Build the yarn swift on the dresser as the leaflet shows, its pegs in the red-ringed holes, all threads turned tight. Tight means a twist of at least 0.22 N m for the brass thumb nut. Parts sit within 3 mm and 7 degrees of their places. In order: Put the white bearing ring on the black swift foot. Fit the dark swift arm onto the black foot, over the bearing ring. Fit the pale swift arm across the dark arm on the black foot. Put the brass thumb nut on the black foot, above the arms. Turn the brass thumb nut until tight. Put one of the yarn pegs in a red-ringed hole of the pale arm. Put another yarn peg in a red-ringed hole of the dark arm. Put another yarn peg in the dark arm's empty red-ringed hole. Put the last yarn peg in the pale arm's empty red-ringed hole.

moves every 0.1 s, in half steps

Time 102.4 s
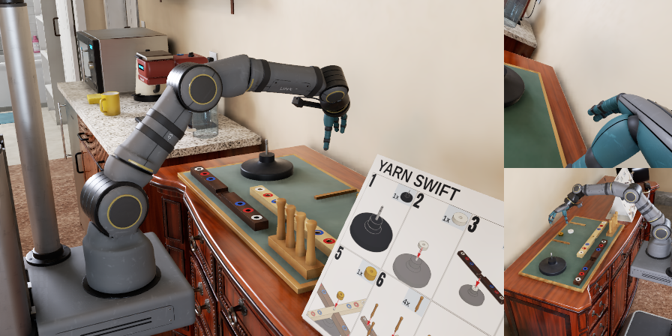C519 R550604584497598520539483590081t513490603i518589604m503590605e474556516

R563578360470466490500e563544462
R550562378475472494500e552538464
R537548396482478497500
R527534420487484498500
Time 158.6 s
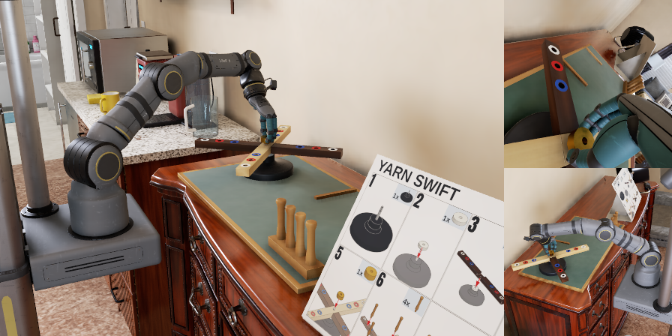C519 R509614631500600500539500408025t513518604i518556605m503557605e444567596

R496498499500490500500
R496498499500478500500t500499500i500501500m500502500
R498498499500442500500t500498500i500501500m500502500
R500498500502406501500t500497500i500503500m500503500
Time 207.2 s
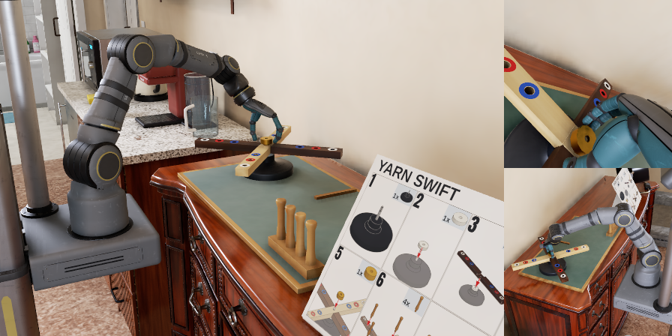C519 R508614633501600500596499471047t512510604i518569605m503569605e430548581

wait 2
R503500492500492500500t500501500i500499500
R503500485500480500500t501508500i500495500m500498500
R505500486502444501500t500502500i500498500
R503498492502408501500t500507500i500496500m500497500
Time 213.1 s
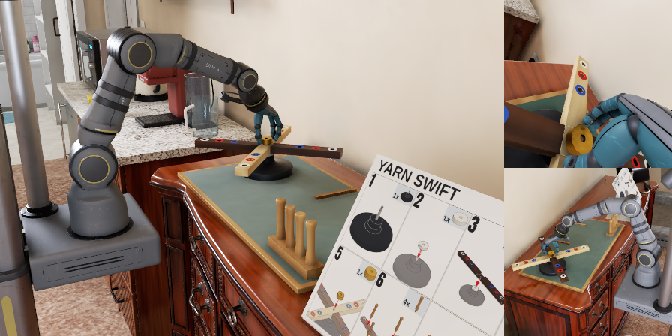C519 R509615631500600500566500575042t513513604i518567605m504567605e434544564

R504500498500442500500t500507500i500495500
R503500500500428500500t500499500i500499500
R503500500500428500500e560528472
R502500501502448501500i500501500
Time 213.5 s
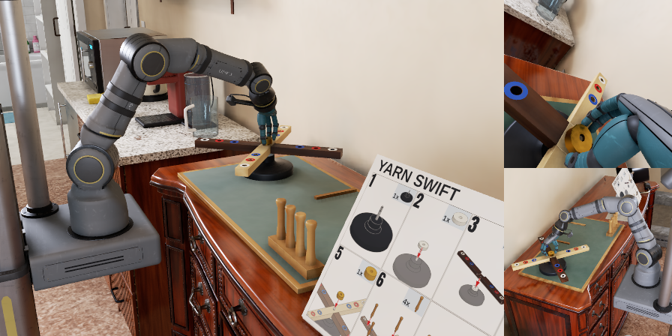C519 R509615631500600500533500595039t513514604i518565605m504566605e441547561

hold
hold
R498498499500498500500
hold
hold
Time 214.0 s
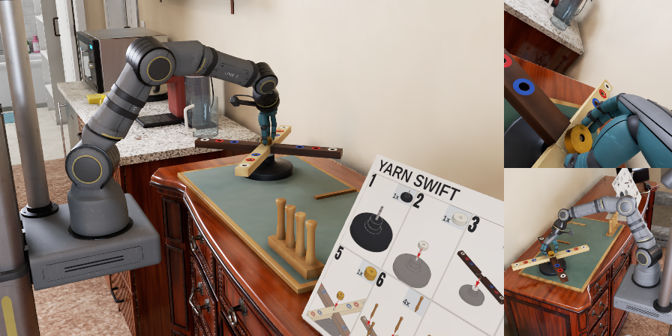C519 R509615631500600500525500597040t513513604i518565605m504566605e445549559

R501500498t500503500i500497500m500498500
Rt500505500i500495500m500496500
hold
Rt500505500i500495500m500496501
Rt500504500i500495500m500496501
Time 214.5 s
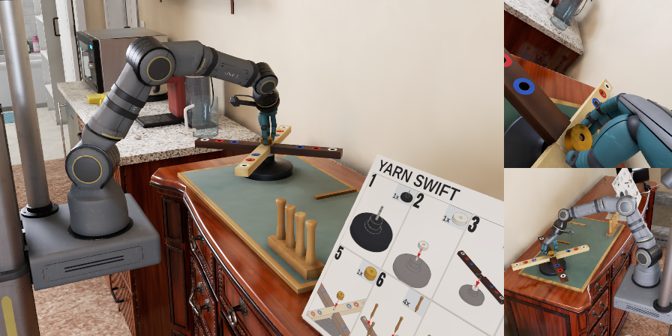C519 R509615631500600500526500597032t513517604i518561605m504562605e445549559

Rt500499500i500495500m500496500
Ri500501500m500495500
Ri500501500m500494500
hold
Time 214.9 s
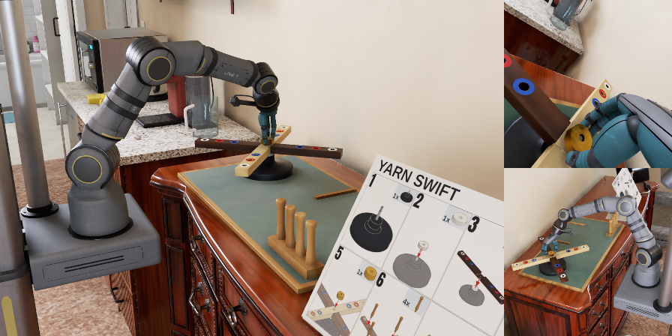C519 R509615632500600500526500597030t513516605i518560606m504557605e445549559

Rm500495500
Rt501510499i499493499m500497499
Rt501516497i499489498m500495498
R501500498500502500500
R501500498500510500500t502517496i500489497m500494497
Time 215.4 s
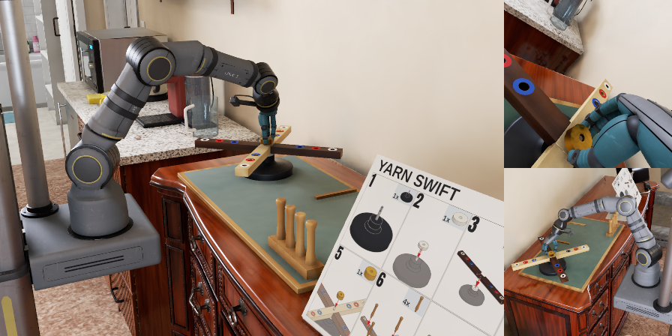C519 R509615632500600500526500597025t512519604i518558606m503555606e445549559

R500498497500520500500t502520494i500487496m500493497
R500498497500532500500t503523493i499485495m500492496
R500498497500542500500t504526491i499483494m501491496
R501498496500548500500t506528489i499481493m501490495
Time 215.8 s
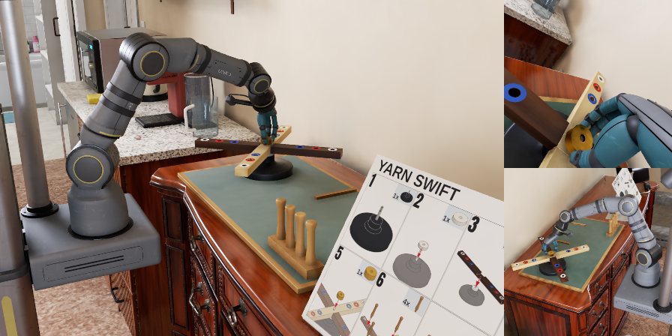C519 R509615632499600500543500590024t508520604i519557605m504556605e441547560

R501498496500548500500t508529489m501489495
R502498497501536498500t510529489i498481493m500488495
Rt512528489m500487495
hold
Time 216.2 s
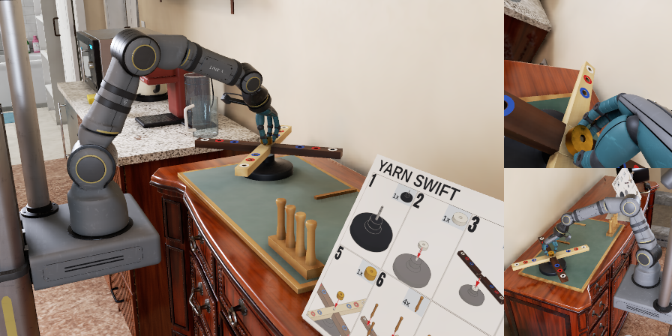C519 R509615631500600501559499581023t505521603i521557605m504556605e437545562

Rt515528489
hold
R497498500499504502500t513528489i497480493m500492497
R494498501499524502500
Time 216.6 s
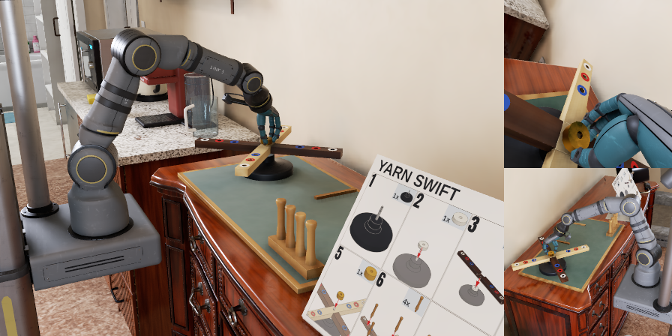C519 R510615631500600501561499579020t510522604i519558605m504551604e436545562

R493498502499542502500
R493498502500540500500
R492498504500524500500t512527489i498479492m500496498
hold
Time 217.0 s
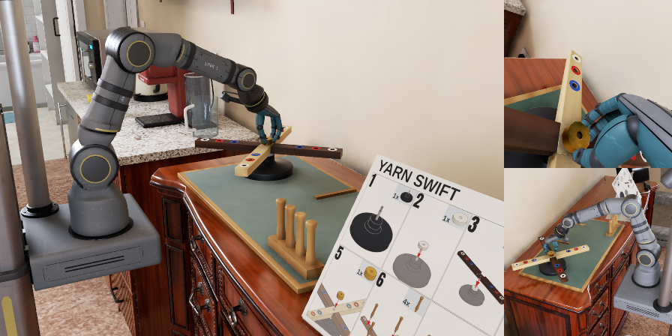C519 R510615630500600501575499566019t508523603i519557605m503551604e433543565

R495498504
Rt515527489
Rt512521493i498484495m500497499
Rt504507499i499494499m500499500
Rt500499500i500501500m500501500
Rt500499500i500501500m500501500
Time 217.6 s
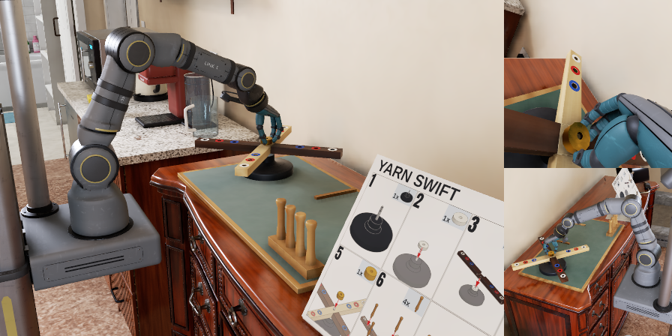C519 R510615631500600501575499566022t506521603i520559605m503552604e433543565

Rt501499500i500502500m500502500
Rt502498500i500502500m500502500
Rt503495500i500506500m500508500
Rt506489500i499511499m501515500
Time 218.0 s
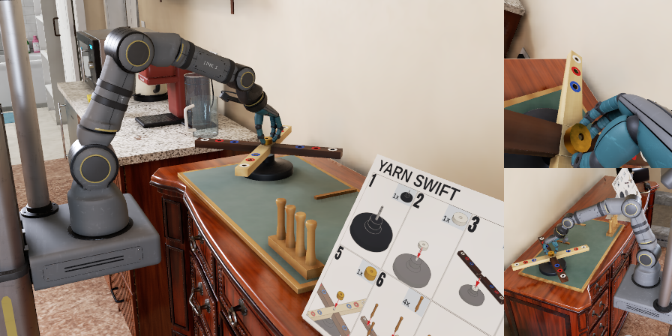C519 R509615631500600501575500566030t508517603i520563605m503557604e433543565

Rt507488501i499509500m501517500
Rt504493501i498504500m501510501
Rt502498501m500503501
hold
hold
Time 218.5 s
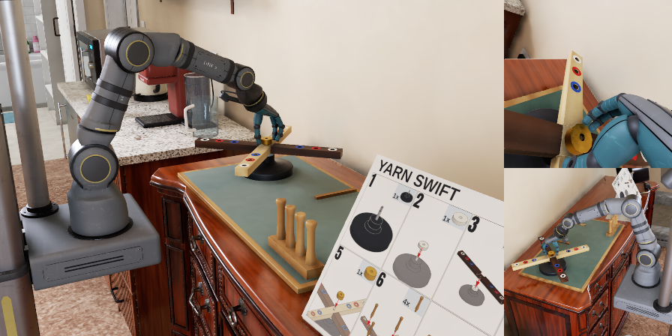C519 R509615631500600500575500566047t513510605i518569605m503569605e433543565

Rt500501500
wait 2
R500500500500494500500t500502500i500499500m500499500
R500500500500482500500t500510499i500494499m500497499
R500500500500458500500t500502500i500498500m500498500
R500500500500434500500t500508499i500495499m500496499
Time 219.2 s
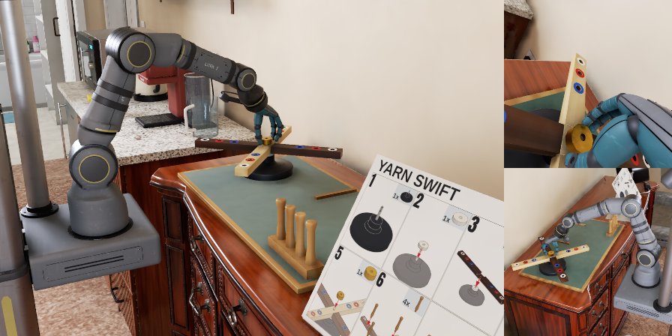C519 R509615631500600500569500573038t513515604i518565605m504567605e434544564

R502498501502418501500t500498500i500501500m500499500
R502498501502416501500
R502498501503440500500
R503498500501468498500
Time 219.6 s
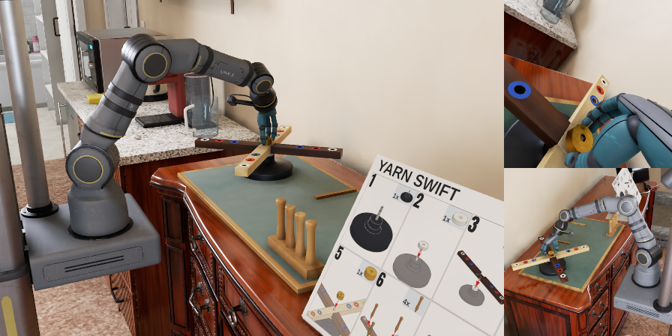C519 R509615631499600500534500594039t513514604i518565605m504566605e443548560

R501498498
R500498500500498500500
hold
Rt500502500i500498500m500498500
Rt500505500i500496500m500496500
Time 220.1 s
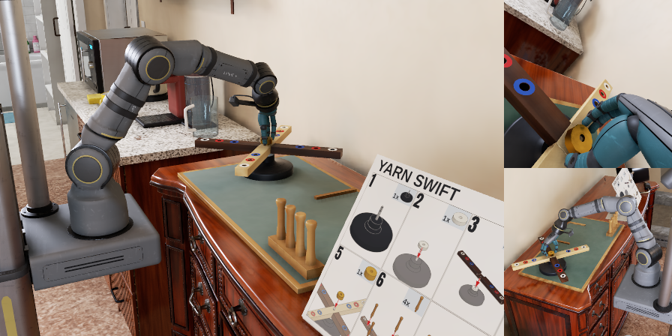C519 R509615631500600501526499597038t513514604i518565605m504565605e444548560

Ri500496500m500496500
Ri500496500m500496500
Rt500503500i500496500m500496500
Rt500498500m500496500
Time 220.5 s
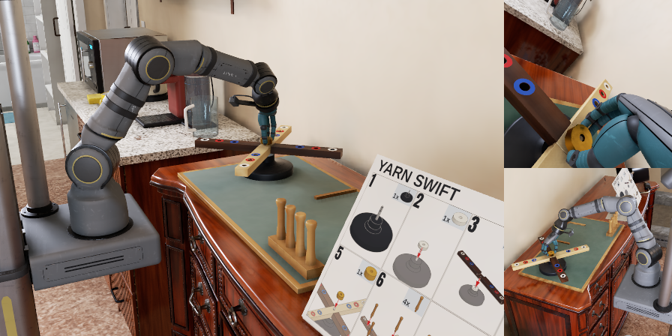C519 R509615631500600501526499597030t513517604i518560605m504559605e444548560

Ri500496500m500496500
Ri500501500m500496500
Rm500496500
Rm500496500
Rt501507499i500496499m500499499
Rt502523495i500486497m500494498
Rt504535487i499477492m500489495
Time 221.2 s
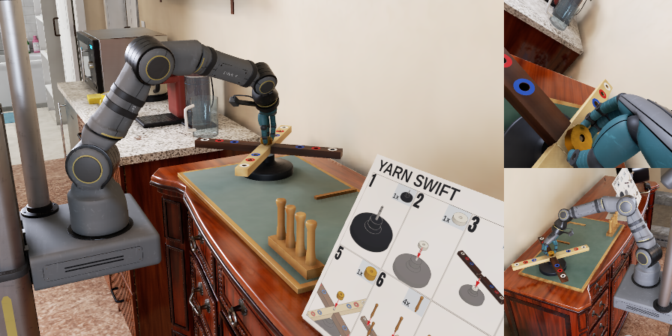C519 R509615632500600501526499597026t513518604i518558605m504556605e444548560

Rt503529490i499482494m500490496
Rt503526491m500490496
R500500500500510500500t504529489i500480493m501489496
R500500500500520500500t505533486i499477492m501487495
R498500499500532500500t506536483i499475490m501486494
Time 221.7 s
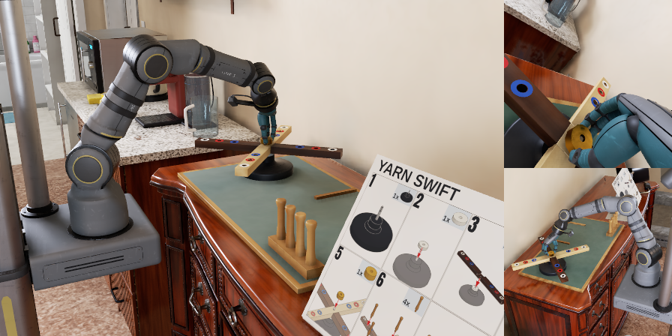C519 R509615632500600501532500595024t510520604i517557605m503555605e443548560

R498500499500542500500
R501500498500548500500
R502500497500550500500t511536483
R504500495500538500500
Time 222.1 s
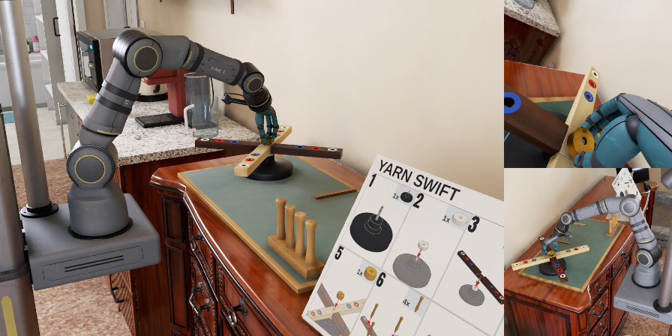C519 R508615632500600501555500584023t503520603i516556604m503556605e438545562

Rt516537483i501477491
hold
hold
Rt517537483
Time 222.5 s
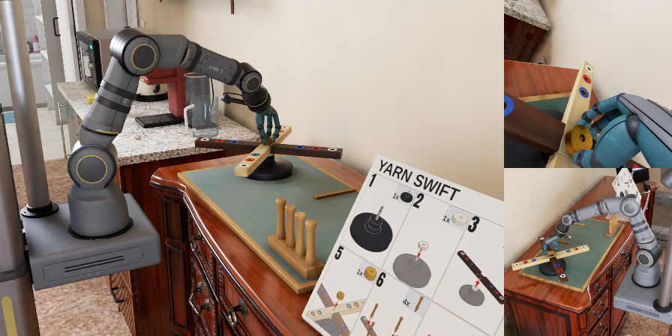C519 R509615631500600501560499580021t506521603i523555605m503555605e436544563

R498500499500504500500
R498500499500518500500t516536483i494477490
R497500500500532500500
R497500500499530502500t517536483i494475489
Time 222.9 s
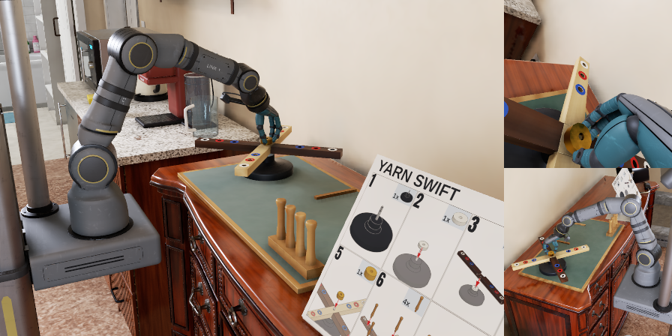C519 R509615631500600501568499573020t508522603i515557605m503552604e435544564

Ri500474489m501490496
hold
R492500507500502500500
hold
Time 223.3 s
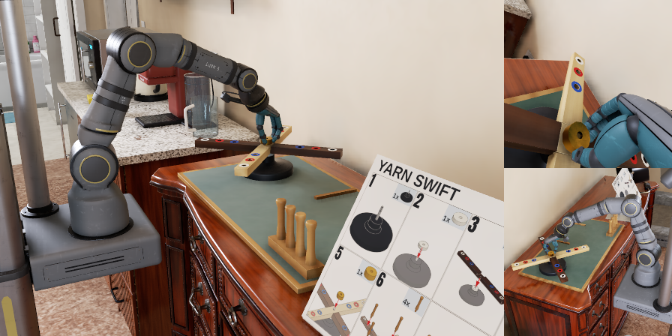C519 R510615630500600501572500570019t509522603i514557605m503550603e433544565

hold
Rt513527490i502481493m501495498
Rt505510498i501493499m500498500
Rt500499500i500501500m500501500
Rt500499500m500501500
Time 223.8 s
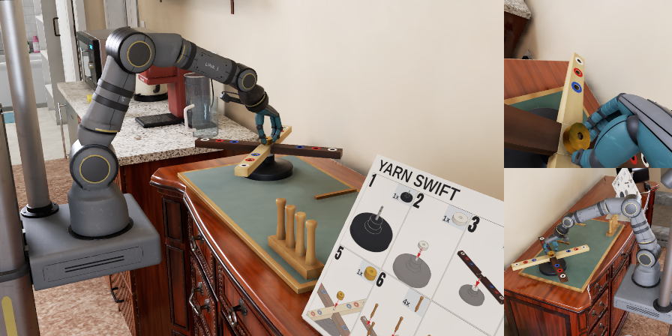C519 R509615631500600501572499570022t507520604i514559605m502552604e433543565

R494500505t501499500i499502500m500502500
Rt502499500i500502500m500502500
Rt504495500i500506500m500507500
Rt506489500i501511500m500515500
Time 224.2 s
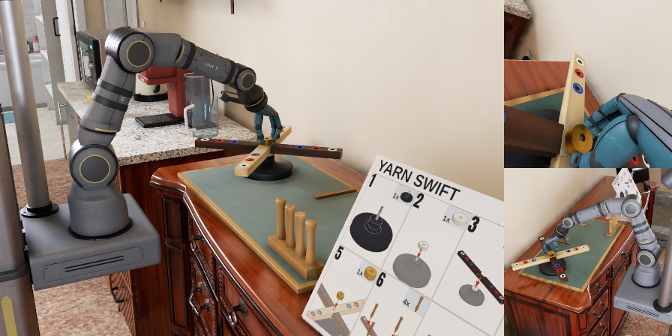C519 R509615631500600501572499569031t509517604i514563605m502557604e433543565

Rt506488500i503510500m501517500
Rt503494500i503505500m501512500
Rt501499501i503500500m501503501
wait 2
Rt500501500
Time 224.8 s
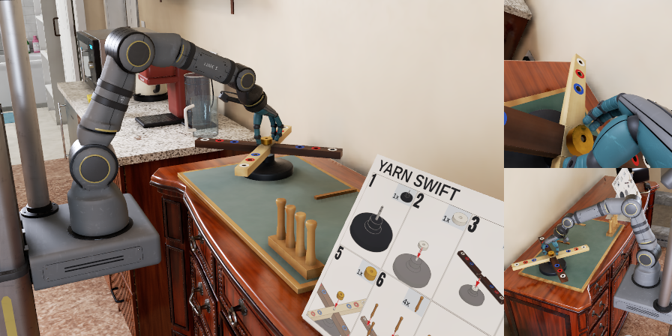C519 R508615631500600501572499570046t513510604i518569605m503569606e433543565

Rm500499500
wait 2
R500500500500492500500t500501500
R500500500500482500500t501511499i500493500m500496499
R500500500500468500500t500502500i500498500m500497500
R500498500500460500500t500509499i500494499m500496499
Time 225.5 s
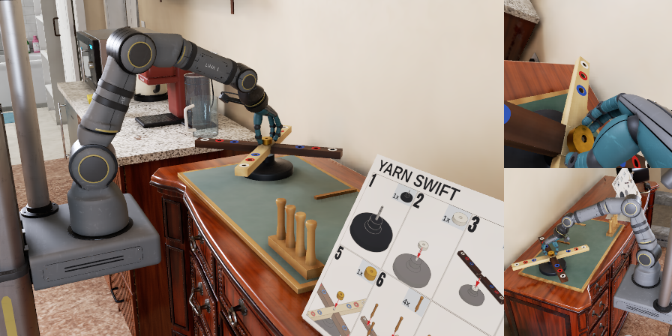C519 R508615632500600500566500575038t513516604i518565605m503566605e434544564

R501498498500468500500t500497500i500501500m500499500
Ri500501500
Ri500501500
hold
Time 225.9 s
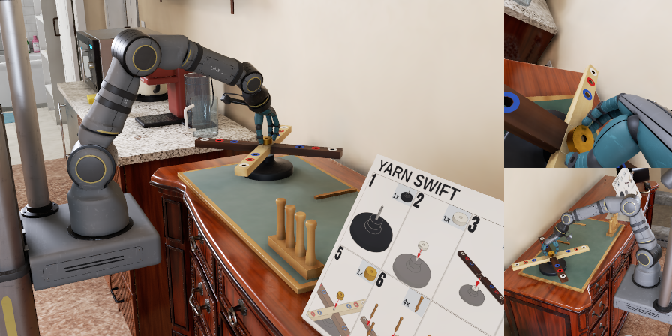C519 R508615631500600500554500584039t513513604i518565605m503565605e437545562

hold
Rt500505500i500495500m500495500
hold
hold
Rt500504500i500496500m500495500
